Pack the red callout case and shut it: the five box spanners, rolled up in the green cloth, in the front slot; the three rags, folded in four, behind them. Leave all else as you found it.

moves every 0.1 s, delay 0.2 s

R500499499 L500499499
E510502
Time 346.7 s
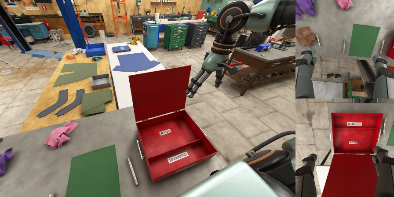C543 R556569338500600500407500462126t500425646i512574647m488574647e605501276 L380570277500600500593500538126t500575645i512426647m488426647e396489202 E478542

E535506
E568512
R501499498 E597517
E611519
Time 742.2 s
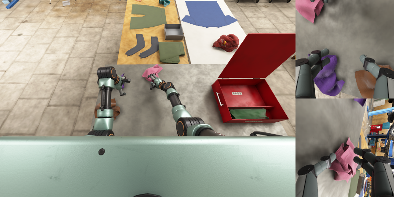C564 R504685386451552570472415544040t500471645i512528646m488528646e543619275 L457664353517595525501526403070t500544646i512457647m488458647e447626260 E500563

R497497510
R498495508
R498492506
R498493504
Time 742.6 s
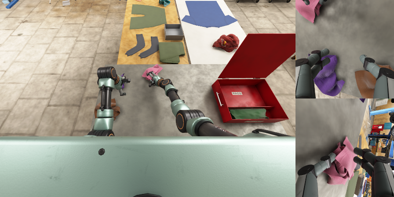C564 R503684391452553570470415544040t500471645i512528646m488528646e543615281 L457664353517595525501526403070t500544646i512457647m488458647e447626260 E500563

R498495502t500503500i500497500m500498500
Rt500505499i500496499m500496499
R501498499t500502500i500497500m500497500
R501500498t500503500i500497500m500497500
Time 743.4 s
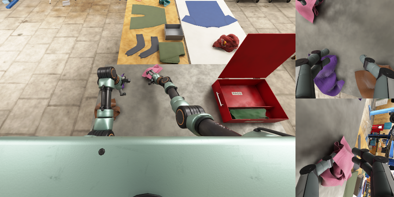C564 R502683393452553570470415544024t500480644i512521645m488521645e542613283 L457664353517595525501526403070t500544646i512457647m488458647e447626260 E500563

R501500497t500502501i500497501m500497501
R501501497t500501502
R501501497t500500502i500498501m500498501
R502501498t500503501i500496500m500496500
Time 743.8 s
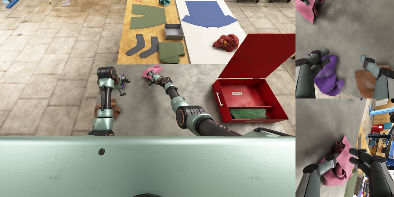C564 R502684392452553570470415544017t500483644i512517646m488517646e543614283 L457664353517595525501526403070t500544646i512457647m488458647e447626260 E500563

R502501497t500504499i500497499m500497499
R501500498t500511495i500491497m500491497
R501501497t500505500i500496500m500496500
R501500497i500498501m500498501
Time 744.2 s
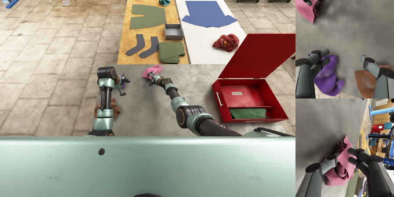C564 R503685392452553570470415544011t500486645i512514646m488514646e543613283 L457664353517595525501526403070t500544646i512457647m488458647e447626260 E500563

R501501497i500499502m500499502
Rt500503501i500497501m500497501
Rt500504500i500496500m500495500
Rt500505500i500495500m500494500
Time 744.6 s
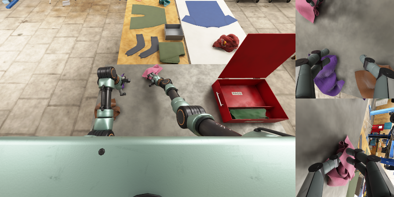C564 R503686391452553570470415544003t500490645i512510647m488510647e543613283 L457664353517595525501526403070t500544646i512457647m488458647e447626260 E500563

Rt500505500i500495500m500494500
Rt500505500i500494500m500494500
Rt500506499i500493499m500493499
Rt500510495i500491496m500490496
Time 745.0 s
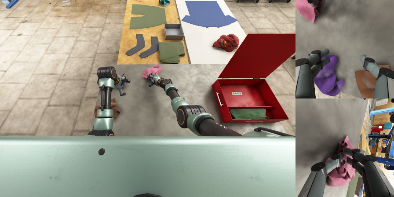C564 R503686391452553570470415544000t500493647i512507648m488506648e543613283 L457664353517595525501526403070t500544646i512457647m488458647e447626260 E500563

Rt500521489i500484492m500482491
R501498498t500529482i500477487m500476486
Rt500528483
Rm500477487
R500498498
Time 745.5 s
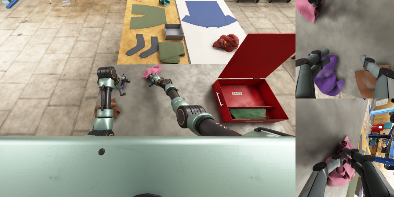C564 R503686391452553570470415544000t500496646i512504647m488504648e543613283 L457664353517595525501526403070t500544646i512457647m488458647e447626260 E500563

hold
R500498498
R501493498501500501500
R501484498502499502500
R502472497503497503500
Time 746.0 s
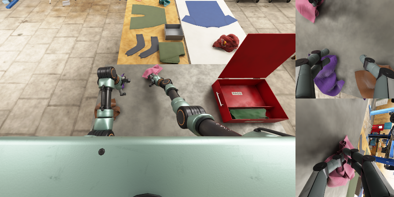C564 R503685391452553570470415543000t500496646i512504647m488504648e543614282 L457664353517595525501526403070t500544646i512457647m488458647e447626260 E500563

R504462496505496504500
R505456495505496505500
R504454495506496506500
R503454494506496506500
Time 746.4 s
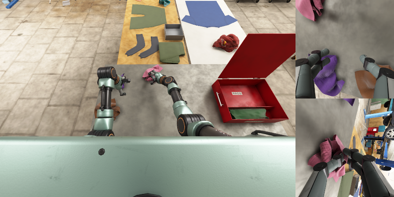C564 R505670390446546570473411537000t500496646i512504647m488504648e544620273 L457664353517595525501526403070t500544646i512457647m488458647e447626260 E500563

R504455494506495505500
R504455493505496505500
R504456493505497505500
R504456492504497504500
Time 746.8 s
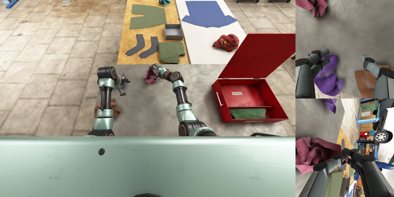C564 R506651388438536570478407528000t500496646i512503647m488504648e546623267 L457664353517595525501526403070t500544646i512457647m488458647e447626260 E500563

R505456490504497503500i500480489
R505457489504498502500
R505456488503499503500
R505456486503499503500
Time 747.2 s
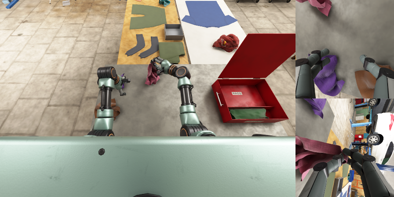C564 R508632384434529570481404522000t500496646i512503646m488504648e547624264 L457664353517595525501526403070t500544646i512457647m488458647e447626260 E500563

R505457485504498502500
R505457484504498502500
R505457483503498503500
R505459482503499503500
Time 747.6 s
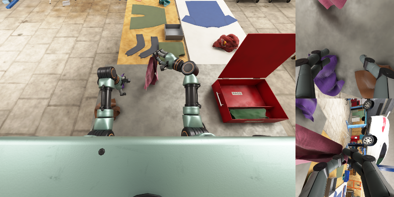C564 R510613378432523570484403517000t500496646i512503646m488504648e549625262 L457664353517595525501526403070t500544646i512457647m488458647e447626260 E500563

R505463483503499502500
R504471486502499502500
R502479491502499502500
R501487494
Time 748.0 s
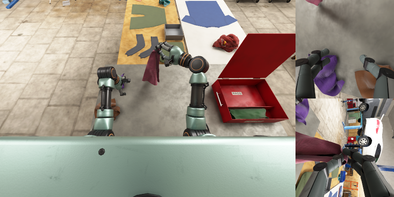C564 R512598372431519569487402513000t500496646i512503646m488504647e551626261 L457664353517595525501526403070t500544646i512457647m488458647e447626260 E500563

R501494497
R500498498
hold
hold
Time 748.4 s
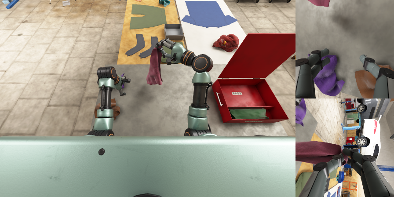C564 R513595370430517569488402512000t500496646i512503646m488504647e552626261 L457664353517595525501526403070t500544646i512457647m488458647e447626260 E500563

R500499499
hold
R500500500
hold
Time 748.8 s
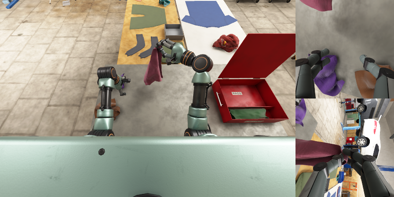C564 R513595370430517569488402512000t500496646i512503646m488504647e551626261 L457664353517595525501526403070t500544646i512457647m488458647e447626260 E500563

hold
hold
hold
hold
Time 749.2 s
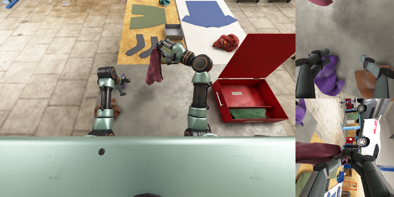C564 R513595370430517569488402512000t500496646i512503646m488504647e551626261 L457664353517595525501526403070t500544646i512457647m488458647e447626260 E500563

hold
hold
hold
hold
